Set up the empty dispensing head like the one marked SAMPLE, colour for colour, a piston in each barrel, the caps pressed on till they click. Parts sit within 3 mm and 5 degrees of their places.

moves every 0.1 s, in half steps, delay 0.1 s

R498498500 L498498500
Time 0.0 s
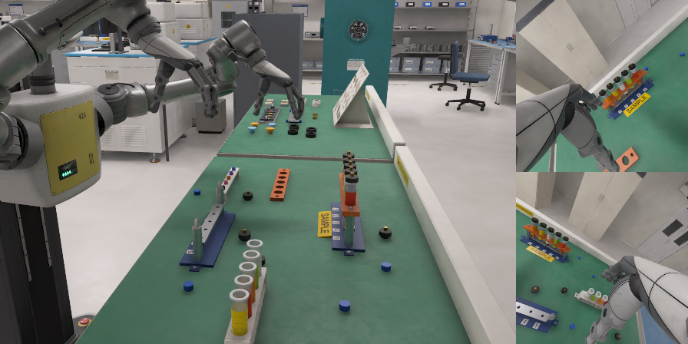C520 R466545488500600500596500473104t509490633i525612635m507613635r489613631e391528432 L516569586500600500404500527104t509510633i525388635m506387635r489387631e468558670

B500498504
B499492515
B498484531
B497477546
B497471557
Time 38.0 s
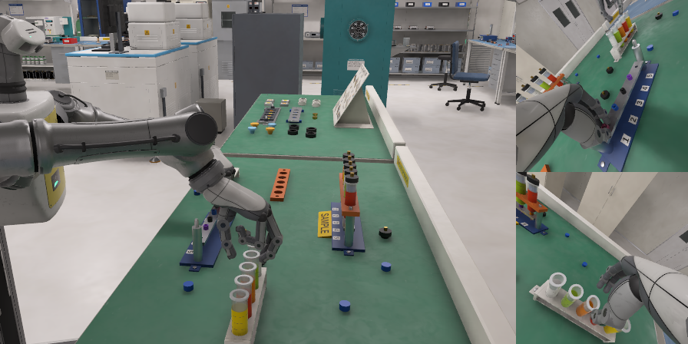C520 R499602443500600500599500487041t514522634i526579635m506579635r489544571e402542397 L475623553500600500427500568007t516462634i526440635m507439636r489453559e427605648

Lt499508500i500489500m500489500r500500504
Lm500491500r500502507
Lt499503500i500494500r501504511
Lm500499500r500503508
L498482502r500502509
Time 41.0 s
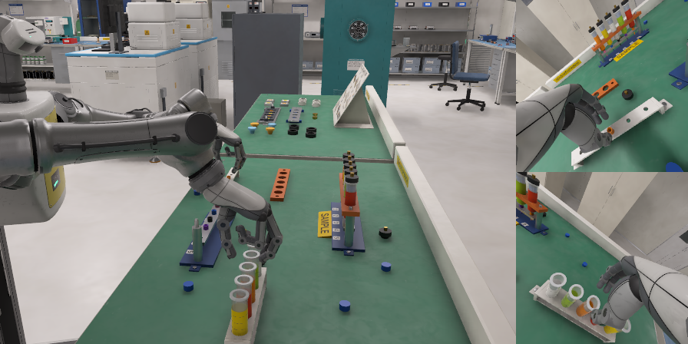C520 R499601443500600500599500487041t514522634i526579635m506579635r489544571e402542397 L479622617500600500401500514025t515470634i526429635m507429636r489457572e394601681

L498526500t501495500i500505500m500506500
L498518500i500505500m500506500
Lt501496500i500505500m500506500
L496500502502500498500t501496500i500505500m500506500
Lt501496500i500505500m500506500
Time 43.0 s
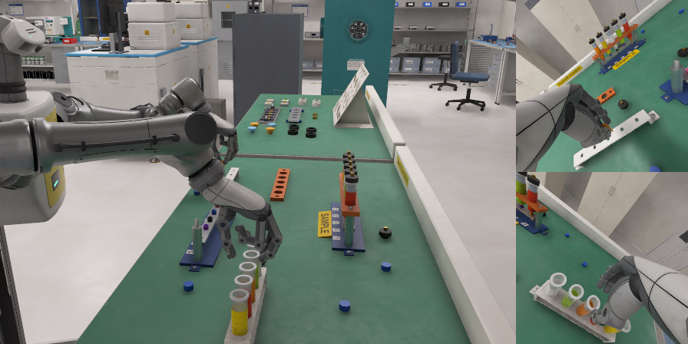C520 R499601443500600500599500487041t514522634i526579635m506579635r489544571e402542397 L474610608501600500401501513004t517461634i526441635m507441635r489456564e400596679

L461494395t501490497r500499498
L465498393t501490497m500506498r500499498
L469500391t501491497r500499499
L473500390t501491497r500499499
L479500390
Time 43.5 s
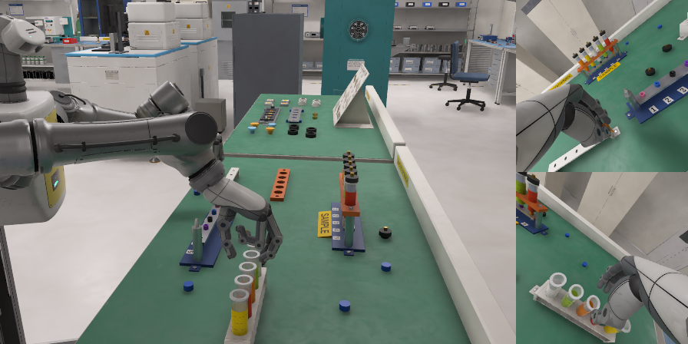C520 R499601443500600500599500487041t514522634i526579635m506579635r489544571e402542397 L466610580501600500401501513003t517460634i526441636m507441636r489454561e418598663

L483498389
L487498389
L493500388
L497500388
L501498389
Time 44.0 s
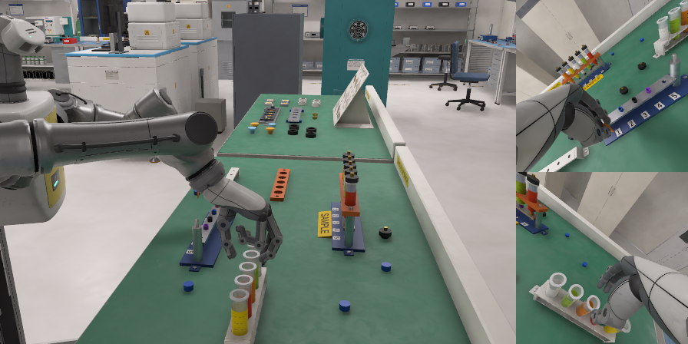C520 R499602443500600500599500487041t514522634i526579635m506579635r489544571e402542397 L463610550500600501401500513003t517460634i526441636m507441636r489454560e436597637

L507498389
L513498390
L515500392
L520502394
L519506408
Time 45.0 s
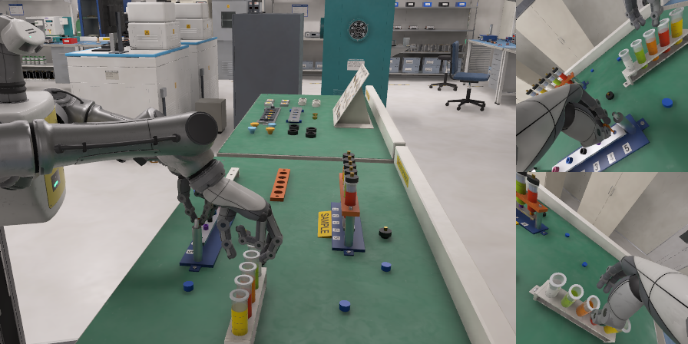C520 R499601443500600500599500487041t514522634i526579635m506579635r489544571e402542397 L469614507500600501401500513003t517460634i526441636m507441636r489454560e445593595

Lt500494498r500500501
Lt500494498
Lm500504498
hold
L502500504
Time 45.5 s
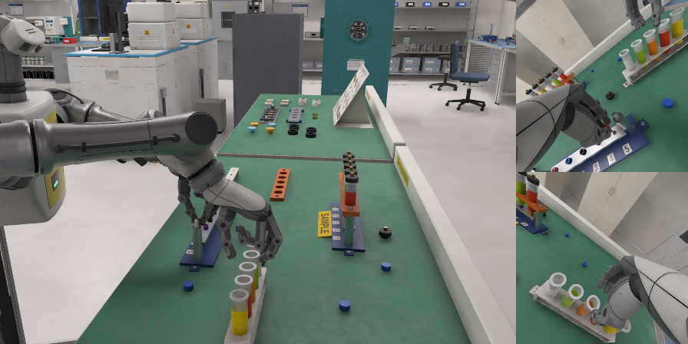C520 R499601443500600500599500487041t514522634i526579635m506579635r489544571e402542397 L469614507500600500401500513004t517461634i526441635m507441636r489454561e445593595

L503504506
L500514504
L498520502
L496524500
L496526500
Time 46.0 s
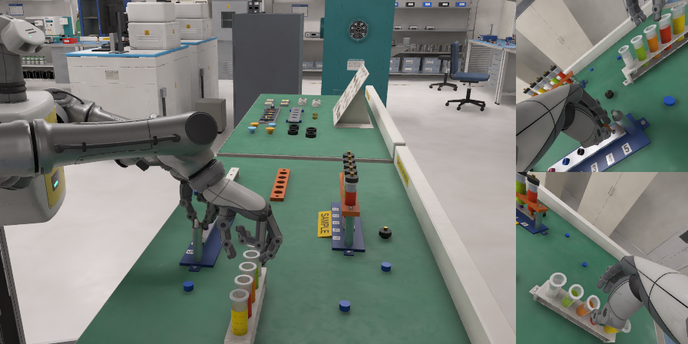C520 R499601443500600500599500487041t514522634i526579635m506579635r489544571e402542397 L470617508500600500401500513004t517461634i526441635m507441636r489454561e444595596

L496526498
L496520498t500496499i499502499m500502499
L496512500t500499500i500501500m500501500
Lt500501500i500499500m500499500
L498500502
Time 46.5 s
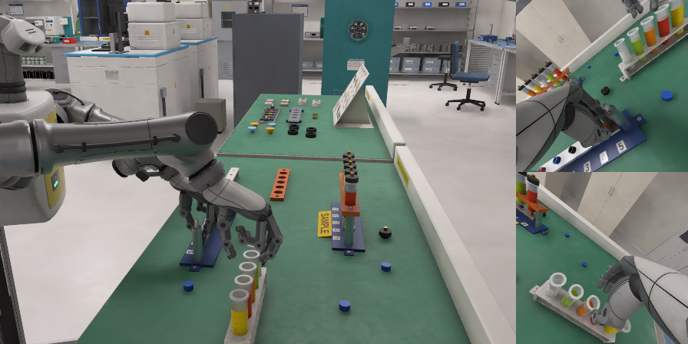C520 R499601443500600500599500487041t514522634i526579635m506579635r489544571e402542397 L469623507500600500401500513005t516462634i526440636m507441636r489454561e443598597

Lt500501500i500498500m500499500
Lm500499500
Lt499504500i500495500m500495500
Lt499508500i500492500m500488499r500502504
Li500492500m500489499r500501506
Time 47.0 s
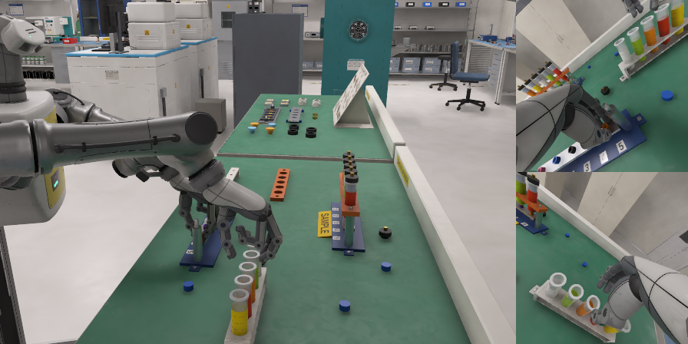C520 R499601443500600500599500487041t514522634i526579635m506579635r489544571e402542397 L469623508500600500401500513013t516465634i526436636m507437636r489454561e443598597

Lt499503500m500494500r500501506
Lm500499500r500501505
L498484502m500501500r500501504
L503464506
L518450522t500503500i500496500m500497500
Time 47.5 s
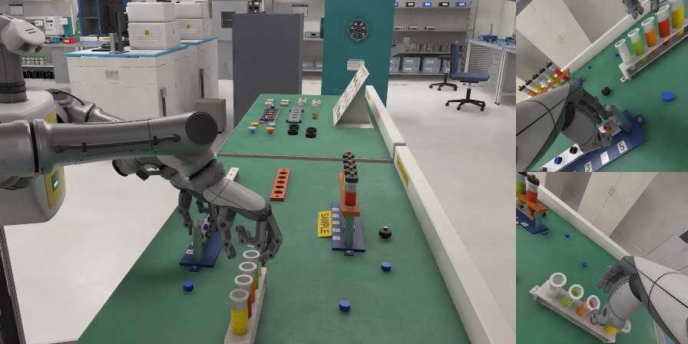C520 R499602443500600500599500487041t514522634i526579635m506579635r489544571e402542397 L470621508500600500401500513025t515470634i526430636m507429635r489456570e444598597

L538448542t499506500i500493500m500493500
L557464565t499509500i500490500m500490500
L566484578t498510500i500490500m500490500
L569500588t499509499i500491500m500491500
L567506592
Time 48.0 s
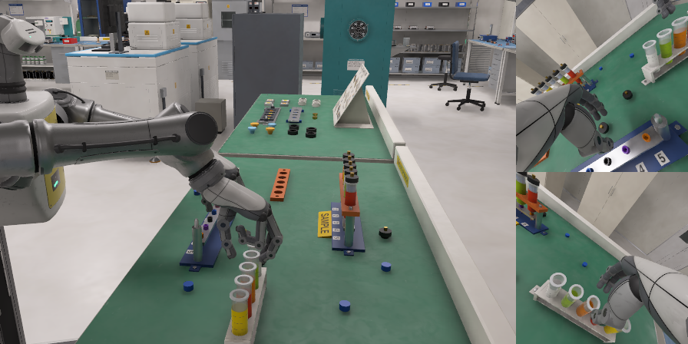C520 R499601443500600500599500487041t514522634i526579635m506579635r489544571e402542397 L483613522500600500401500513047t513480635i526417636m507417635r489456571e445593607

L564510594
L562510594
L558512597
L554512599
L550510602
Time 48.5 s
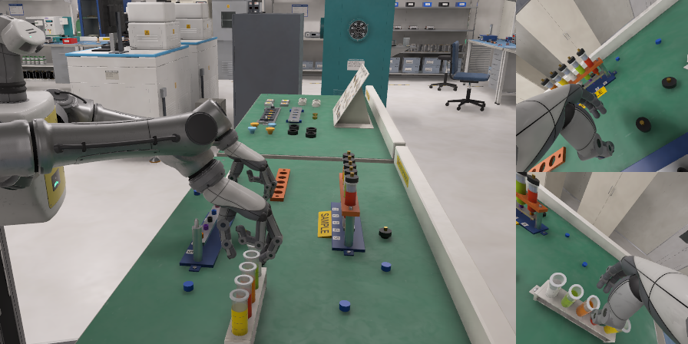C520 R499601443500600500599500487041t514522634i526579635m506579635r489544571e401542397 L500616546500600500401500513055t513484634i526414636m507413635r489456571e441594626

L547508604
L543510604
L539510607
L535510607
L533510609
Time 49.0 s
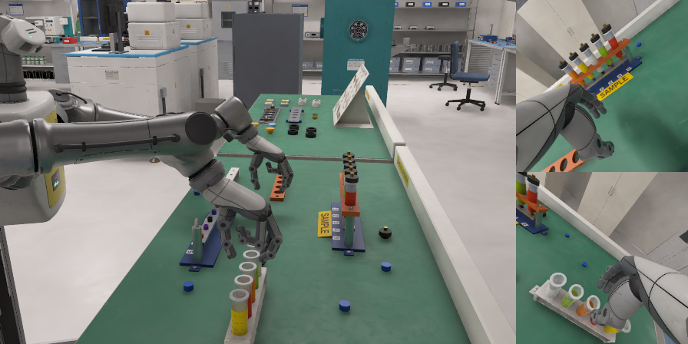C520 R499601443500600500599500487041t514522634i526579635m506579635r489544571e401542397 L512619574500600500401500513055t513484634i526414636m507413635r489456571e434595642

L529510612
L523510612
L519510611
L515510613
L513510611
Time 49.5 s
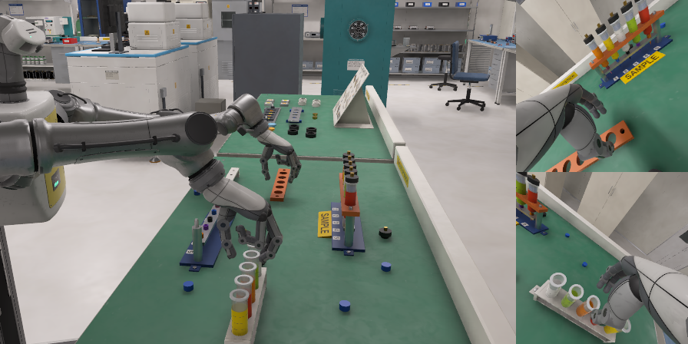C520 R499601443500600500599500487041t514522634i526579635m506579635r489544571e401542397 L520623602500600500401500513055t513484634i526414636m507413635r489456571e426595656

L509512608
L505518590
L503524566
L500522536
L497514514
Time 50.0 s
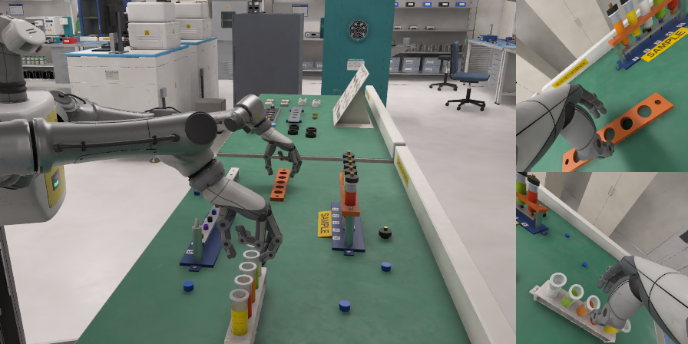C520 R499601443500600500599500487041t514522634i526579635m506579635r489544571e401542397 L522627624500600500401500513055t513484634i526414636m507413635r489456571e418596664

hold
hold
L498500500
L498512502
L500526504498502500500t500499501i500501500m500501500
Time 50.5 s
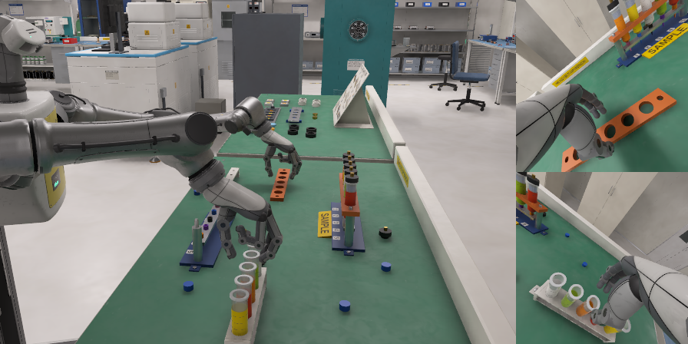C520 R499601443500600500599500487041t514522634i526579635m506579635r489544571e401542397 L522629626500600500401500513055t513484634i526414636m507413635r489456571e417597665

L500530504t501495501i500505500m500504500
L498524502m500505500
L496512502t501495500i500506500m500505500
L498504500t501495500i500506500m500505500
Li500506500m500505500
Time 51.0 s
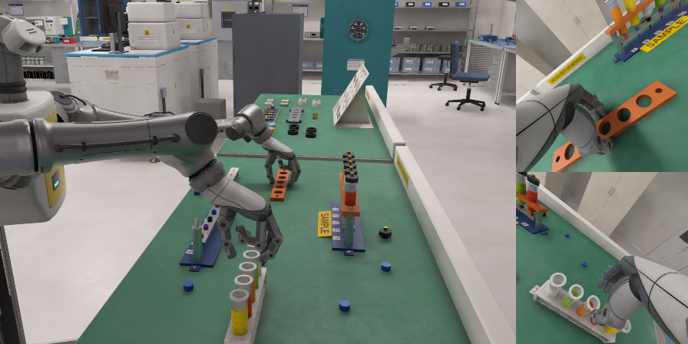C520 R499601443500600500599500487041t514522634i526579635m506579635r489544571e401542397 L522635626500600499401500514044t514479634i526420636m507419635r489456571e416600664

Lt500501500i500506500m500505500
L498498502i500501499m500505500
Lt500497499i499502499m500501500
Lt501488498i499506499m500503499r500500499
Lt502480496i499510498m499507497r500500497
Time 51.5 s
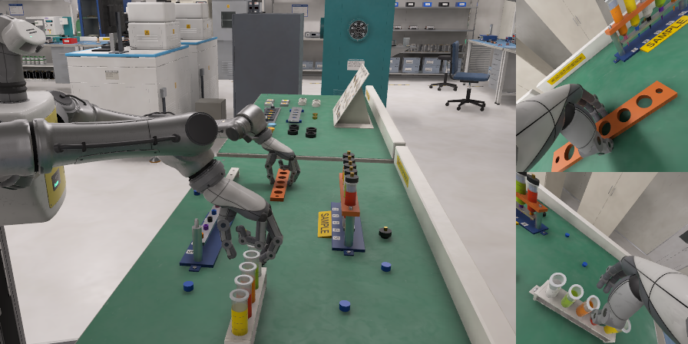C520 R499602443500600500599500487041t514522634i526579635m506579635r489544571e401542397 L522635626500600499401500514040t514480634i526424635m507424636r489456571e417600664

Lt502476494i499512497m499510496
R498504502 L498484500t502477495r500500497
R498516502 L496462498t502477494m500509497r500500497
R496518502 L491436487t502477494r500500497
R496510500 L483414472t502477494r500499497
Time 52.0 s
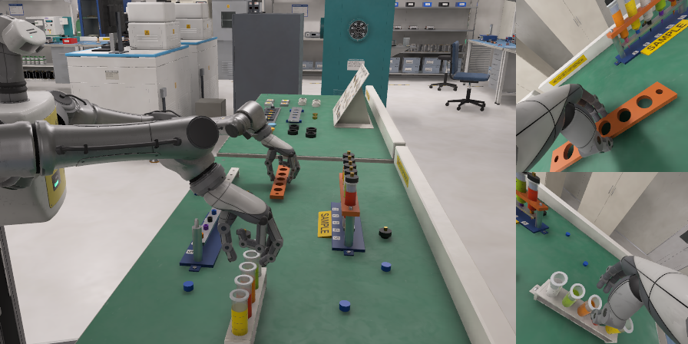C520 R499604444500600500599500487041t514522634i526579635m506579635r489544571e402542397 L522631626500600499401500514037t514477634i526424635m507424635r489456566e417599665

R496504500 L473412452t502478494r500499497
L463422435t502478494r500499497
L456440420t502478495r500499497
L453452410t502478495
L450464406500500502500t502478495r500499499
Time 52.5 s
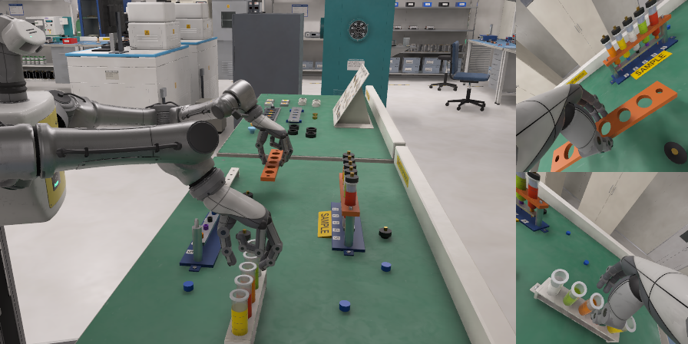C520 R499605443500600500599500487041t514522634i526579635m506579635r489544571e402542397 L514612610501600500401501514037t514477634i526424635m507424635r489454561e420592664

L448472405t502478495
L448478403t502478494
L448482401t502478494
R498496502 L448482401t502478495
L448482403t502478495
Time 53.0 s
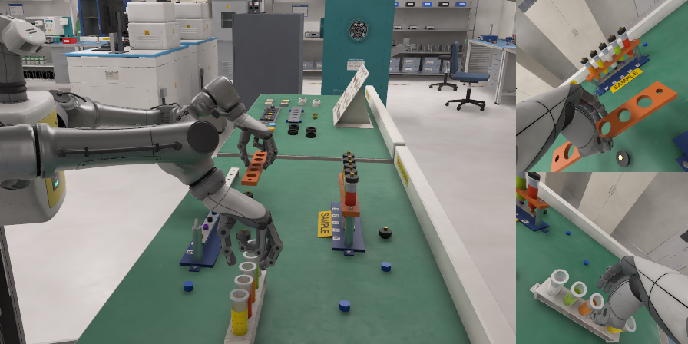C520 R499605443500600500599500487041t514522634i526579635m506579635r489544571e402542397 L501606585500600500401500514037t514477634i526424635m507424635r489454561e426591656

L448482403t502478495
L448482403t502478495
L446482405t502478494
L446482405t502477494
L448482405t502478495
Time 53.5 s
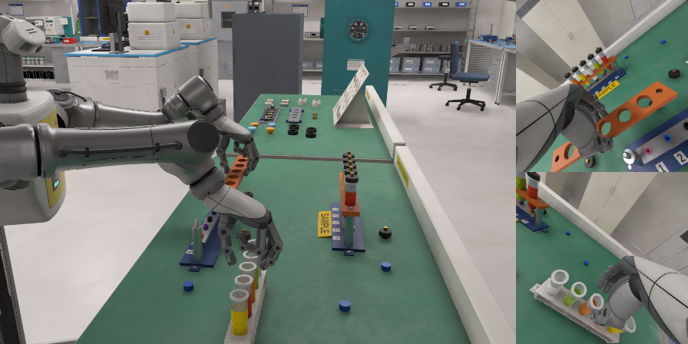C520 R499605443500600500599500487041t514522634i526579635m506579635r489544571e402542397 L487603559500600500401500514037t514477634i526424635m507424635r489454561e436590642

L448482405t502478495
L448486407500500500500t502478495
L451492410t502478494
L461508430t502478494
L474524456t502478495
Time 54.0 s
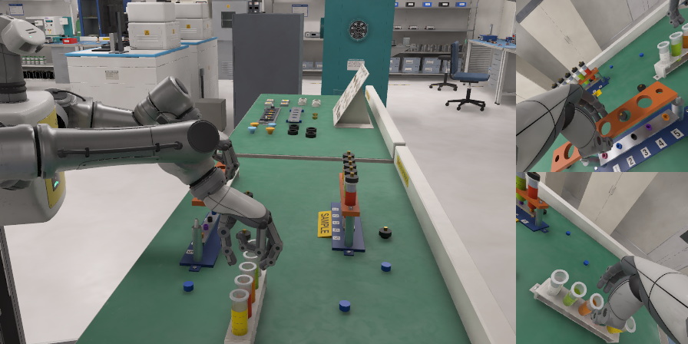C520 R499605443500600500599500487041t514522634i526579635m506579635r489544571e402542397 L475600534500600500401500514037t514477634i526424635m507424635r489454561e444588621

R498498504 L486526481t502478495
L493514495t502478495
L498504500t502478495
Lt502478494
Lt502477494
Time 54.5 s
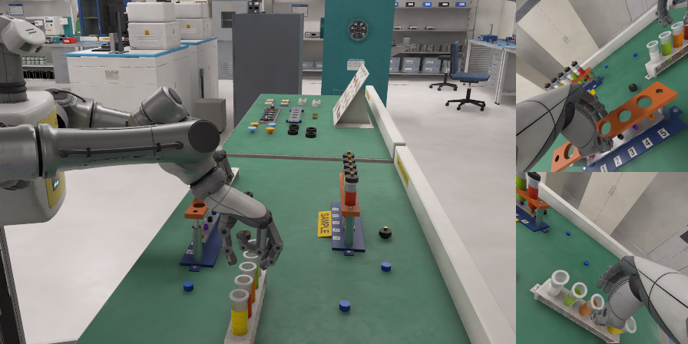C520 R499605444500600500599500487041t514522634i526579635m506579635r489544571e403543397 L473605530500600500401500514037t514477634i526424635m507424635r489454561e444590616

Lt502478494
Lt502478495
R496508500 L498502502t502478495
R494524501m500499500 L498510502t502478495
R496530500t501504500i500497500m500496500 L498516502t502478495
R498522500500500500500i500496500m500495500 L498516502t502478494
